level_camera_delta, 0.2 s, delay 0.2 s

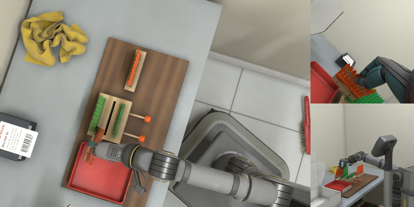R -158 1109 -19, -44 89 13, -85 -46 26, 0, tips 12 32 104, 14 42 105, 4 43 104. Camera 1268, 0 100 9, 100 0 0

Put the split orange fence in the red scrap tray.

R490513429506500520501t502518492i502486494m500497499
